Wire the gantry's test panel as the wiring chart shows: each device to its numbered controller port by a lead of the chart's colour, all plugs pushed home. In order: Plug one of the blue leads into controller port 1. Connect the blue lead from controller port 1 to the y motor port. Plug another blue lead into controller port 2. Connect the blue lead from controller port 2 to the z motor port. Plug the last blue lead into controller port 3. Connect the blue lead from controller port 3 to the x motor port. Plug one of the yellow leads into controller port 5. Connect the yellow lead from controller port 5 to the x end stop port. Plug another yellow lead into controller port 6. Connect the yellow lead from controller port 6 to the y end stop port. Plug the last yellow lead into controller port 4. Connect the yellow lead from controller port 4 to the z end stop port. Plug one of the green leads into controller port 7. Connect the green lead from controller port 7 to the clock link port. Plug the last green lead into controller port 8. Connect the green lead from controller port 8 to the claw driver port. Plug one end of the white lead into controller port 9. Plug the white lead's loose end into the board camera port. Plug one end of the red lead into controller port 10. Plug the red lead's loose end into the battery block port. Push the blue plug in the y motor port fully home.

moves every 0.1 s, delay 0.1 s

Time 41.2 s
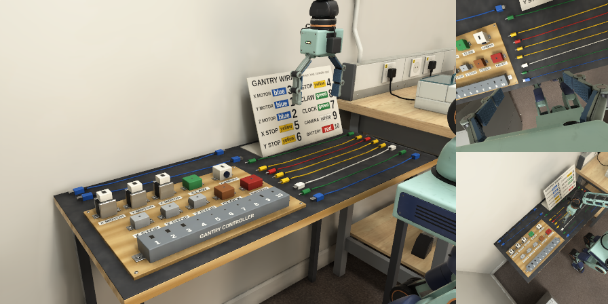C521 R558565506500600499581500559138e625468456

hold
B500501500
B500505500
B500511500
B500516500
B500520500
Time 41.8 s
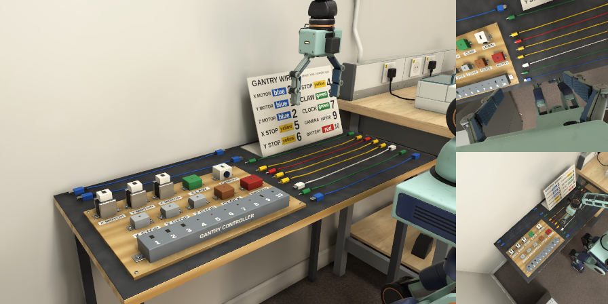C521 R556565504500600499581500559138e623468455

B500525500
B500528500
B500531499
B499534499
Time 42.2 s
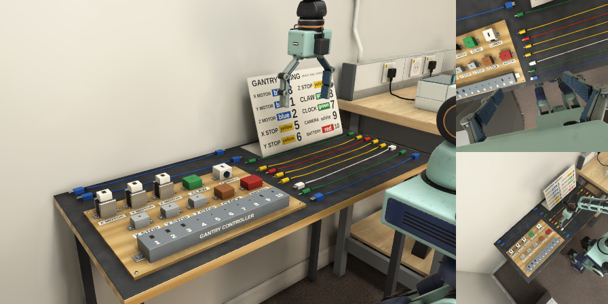C521 R548565498500600499581500559138e615468449

B499536500
B500536500
B500536500
B500536500
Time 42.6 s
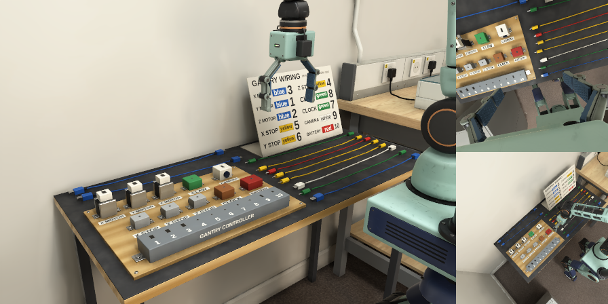C521 R535565489500600500581500559138e603468439

B500534500
B500531500
B500528499
B500524499
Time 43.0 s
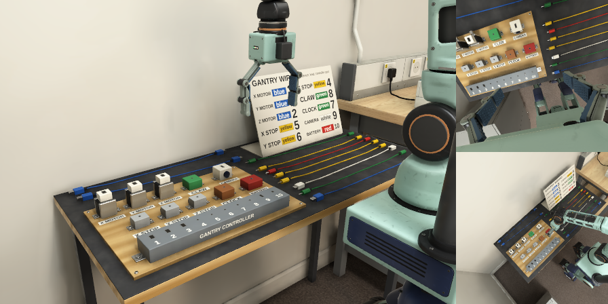C521 R523565480500600499581500558138e590468431

B499521500
B499517500
B500512500
B500506500
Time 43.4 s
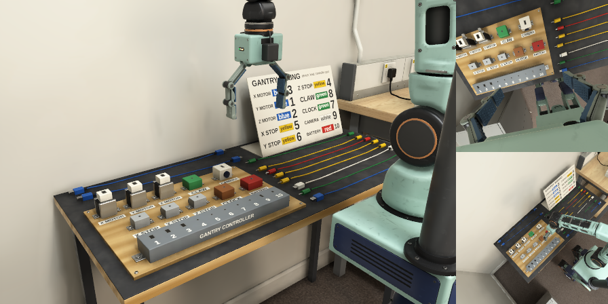C521 R515565475500600500581500558138e582468425

hold
hold
hold
hold
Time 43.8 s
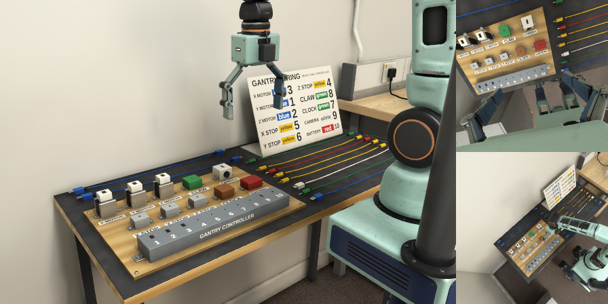C521 R514565474500600499581500558138e581468424

hold
R485501503496506501460
R469502506492512502460
R455503510488517502460
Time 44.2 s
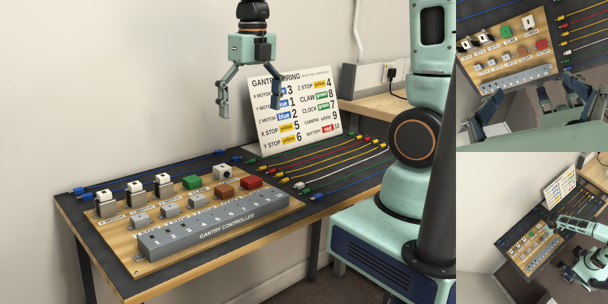C521 R510565474499600496585503553134e580468426

R448503510486521503460
R443503511485523504460
R441503512485524504460
R441502512485524504460
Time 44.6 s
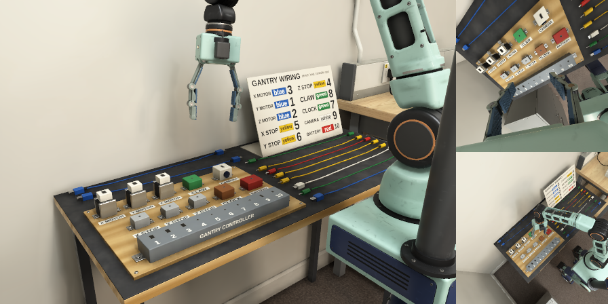C521 R487566478492597476597514522081e564475444

R441503511485524505460
R443507510485524505465
R444513510485523505500
R447522510486522505500
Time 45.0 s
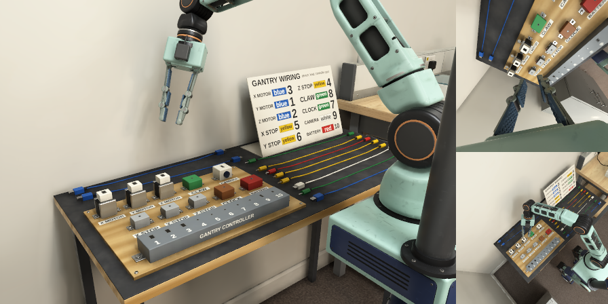C521 R461569482477588460597518483024e549488459

R450529509487521505500
R453534508488520504500
R453538508488520504500
R453540508489520504500
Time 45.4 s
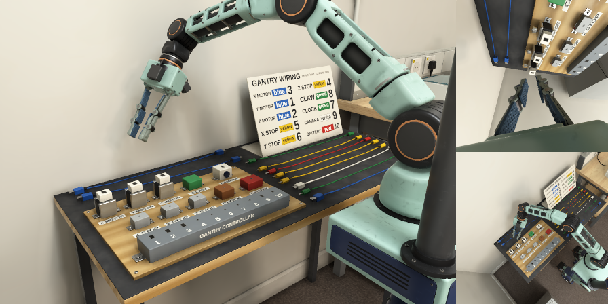C521 R439582485460578453586514451024e539503468

R454539508489520504500
R454535508489520504500
R455531508489519504500
R460522506490518504500
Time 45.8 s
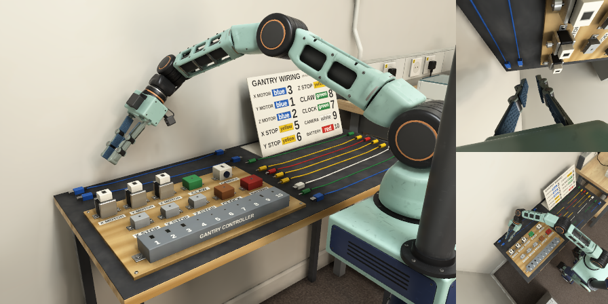C521 R419599488444568453568506427024e530521474

R467514505492515504500
R481506503496508502500
R494502502499503501500
hold
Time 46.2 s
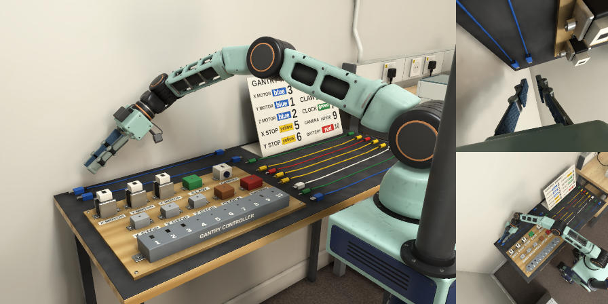C521 R408604489435562456555499416024e525533475

hold
R499500500
hold
R500507499
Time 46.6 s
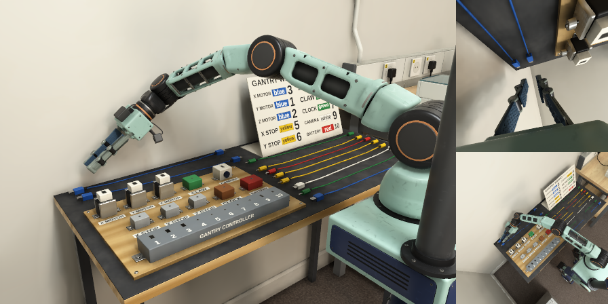C521 R408604490434562457554500416024e525532475

R502519498
R502526497
R502526498
R501519498
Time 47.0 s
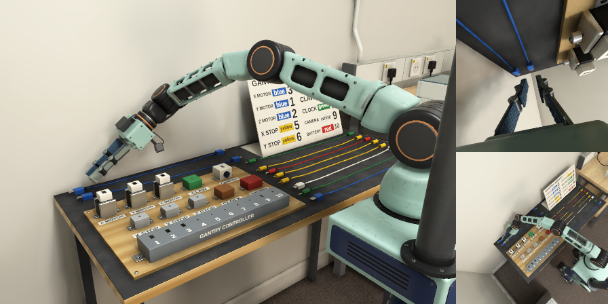C521 R409612489434562457554500416024e525535476

R500509499
R500501500
hold
hold
R497505498
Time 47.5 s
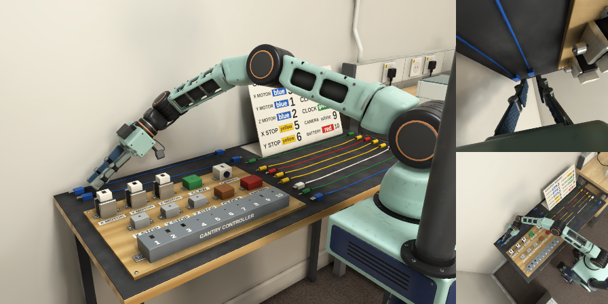C521 R409616488434562457554500416024e524538476

R494511495499501500500
R494513494
R496512496
R497509498
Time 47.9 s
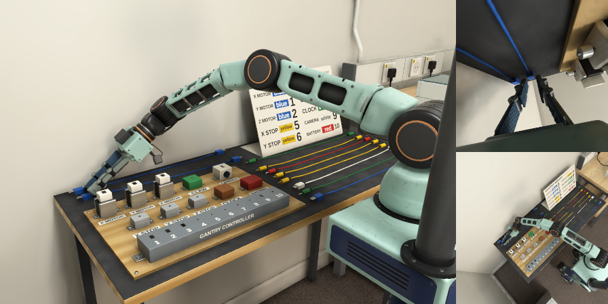C521 R407620487434561457554499416024e523541476

R498508499
R499504500
hold
hold
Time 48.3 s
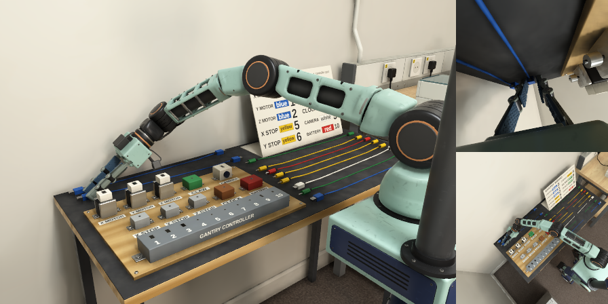C521 R406623486433561457553499415024e522543475

R500500500500500500476
hold
hold
hold
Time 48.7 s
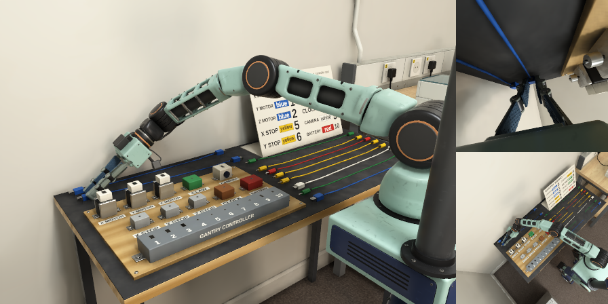C521 R406623486433561457553499415017e522543475

hold
hold
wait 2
R501485501
R504468503501499500500
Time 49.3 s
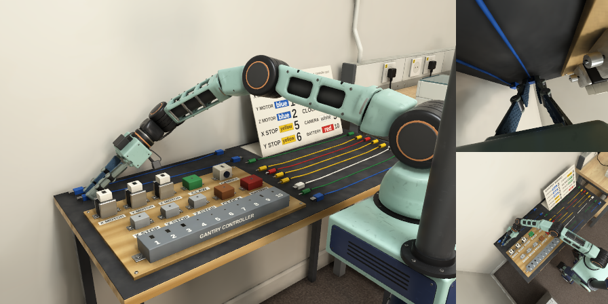C521 R406623486434561457553499415016e522543475

R508453506502498501500
R510447507502497501500
R512442508502496501500
R513440508502496502500
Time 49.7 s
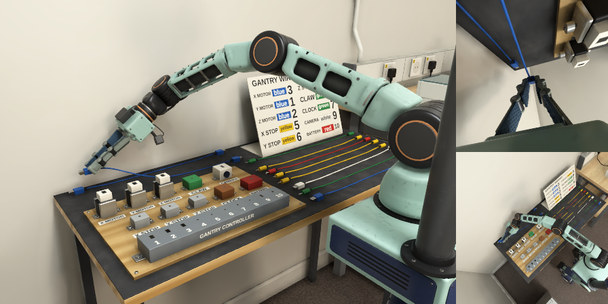C521 R410601489434561457556502417016e526530475

R515440508502497502500
R517441509502497502500
R519443510503495502500
R522443512505492504500
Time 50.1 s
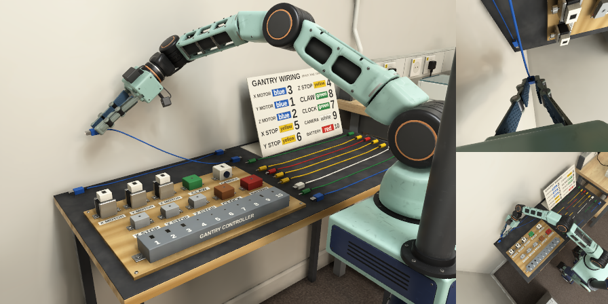C521 R417575493434561456559507420016e533516474

R525445512509488506500
R526448512513484509500
R525451510516479511500
R525455506519476512500
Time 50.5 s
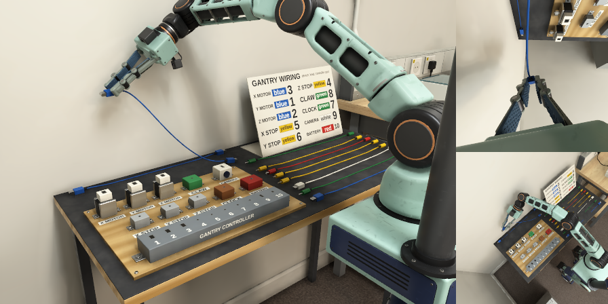C521 R427551499436561453572527436016e539509474

R525460497520475513500
R525466487520475514500
R523476476520475514500
R521487467520474514500
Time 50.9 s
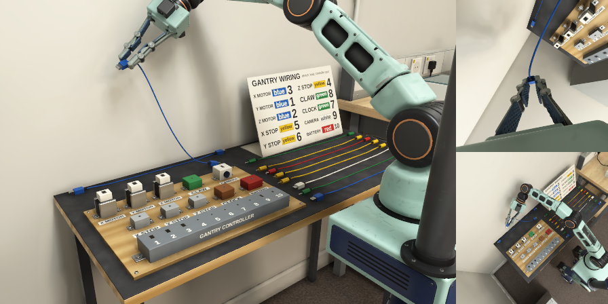C521 R438534496441562449579557477016e544505475

R519499459520474513500
R516509456520475513500
R514518453521475513500
R513525453521475513500
